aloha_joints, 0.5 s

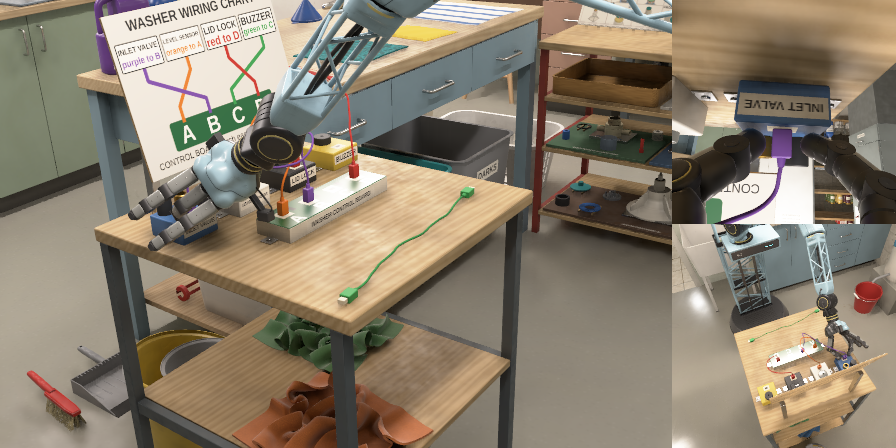R joints -33 64 -29 81 -4 -8 -53, 1022 198 62, 77 -4 -63, 4 100 -1, 30, tips 0 -28 176, 30 114 165, 0 25 178, -30 113 166. Torso joints 567. Base. Camera 40 1140 619, 53 -74 -41, -82 -57 -5
[-0.584, 1.119, -0.506, 1.417, -0.065, -0.137, -0.924, 0.20, 0.000, -0.028, 0.176, 0.030, 0.114, 0.165, 0.000, 0.025, 0.178, -0.030, 0.113, 0.166, 0.567, 0.000, 0.000, 0.000]

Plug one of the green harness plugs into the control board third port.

[-0.671, 1.054, -0.553, 1.530, -0.040, -0.156, -0.914, 0.19, 0.000, -0.027, 0.176, 0.030, 0.124, 0.157, 0.000, 0.025, 0.178, -0.030, 0.125, 0.158, 0.567, 0.000, 0.000, 0.000]
